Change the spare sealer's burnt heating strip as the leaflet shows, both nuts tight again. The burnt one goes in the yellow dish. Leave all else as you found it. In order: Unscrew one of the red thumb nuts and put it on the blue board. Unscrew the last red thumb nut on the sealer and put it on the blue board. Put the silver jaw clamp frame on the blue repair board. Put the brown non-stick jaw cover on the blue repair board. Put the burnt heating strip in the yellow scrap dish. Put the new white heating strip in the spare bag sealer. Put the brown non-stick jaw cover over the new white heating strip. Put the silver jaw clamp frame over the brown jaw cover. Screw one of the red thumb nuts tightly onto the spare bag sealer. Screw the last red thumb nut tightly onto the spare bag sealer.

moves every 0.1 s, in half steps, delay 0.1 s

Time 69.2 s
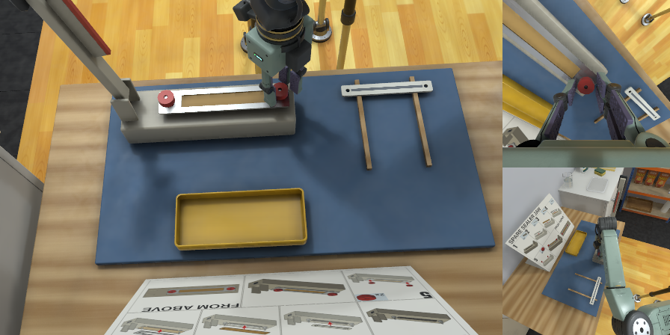C565 R506667367500600500579500561034e581625413

R500500500500616500500
R500500500500616500500e501496502
R500500500500620500500e500494503
R500498500499612498500
R500500500500570500500
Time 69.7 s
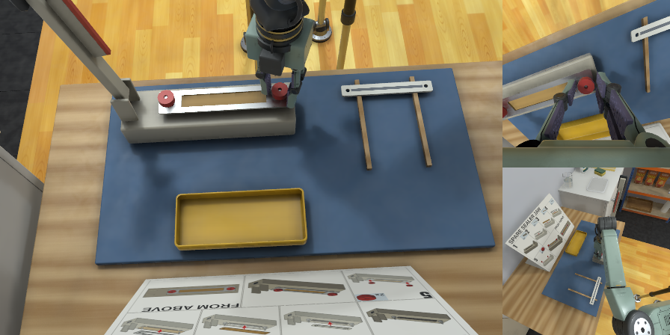C565 R506667367500600500591500459034e581624413

R500502500500526500500
hold
hold
R500500500500500500486
hold
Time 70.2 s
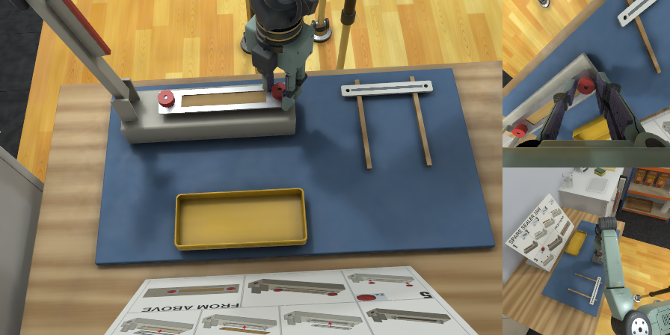C565 R506667367500600500581500441034e581626413

hold
hold
hold
R500500500500498500492
R500500500500492500500
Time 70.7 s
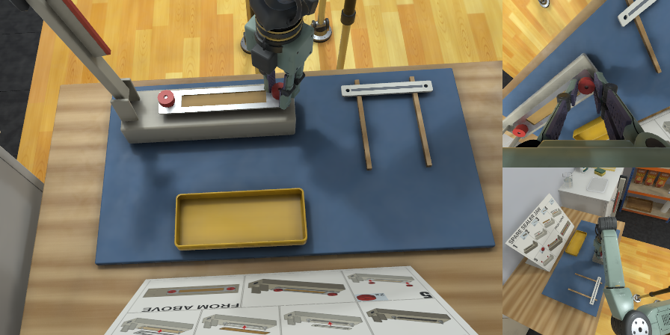C565 R506667367500600500581500441026e581626413

R500500500500452500500
R502500499500408500500
R502500499500386500500
R500500500500382500500
R500500500500380500500
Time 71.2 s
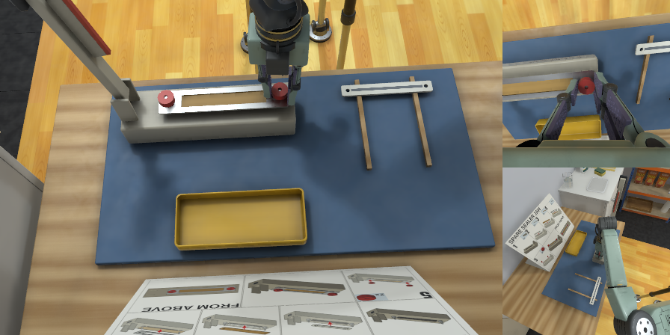C565 R506667367500600500600500504026e581622414

R500500500500382500500
R500500500500384500500e499480508
R500500500498382501500e499488506
R500500500498380501500e503502500
R500500500498380501500e503502500
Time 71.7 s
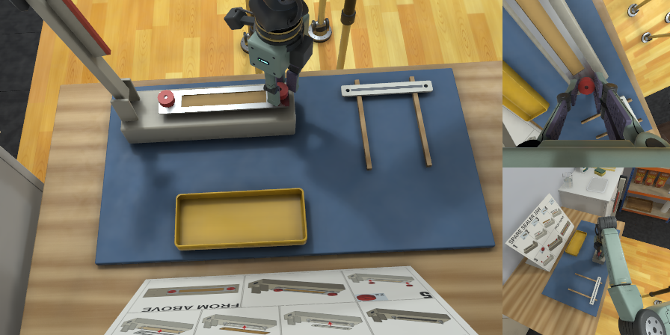C565 R506667367500600500542500591026e580616417

R500500500498382501500e501498502
R500500500498382501500e501500502
R500498500498382501500e503504500
R500498500498382501500e502504499
R500498500499380498500e500492503
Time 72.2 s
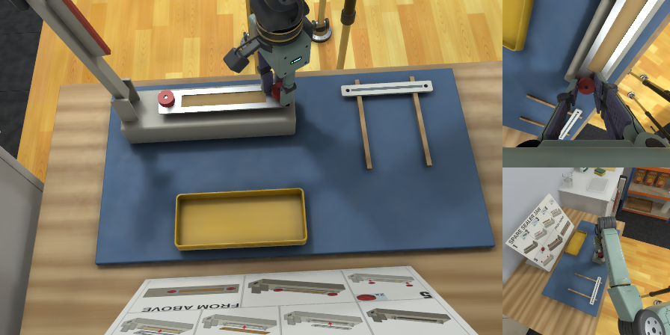C565 R506667367500600501439499579026e580616416

R500498500499382498500e500500500
R500498500499380498500
R500498500499382498500e501500502
R500498500497380500500
R500498500500380500500e500506497
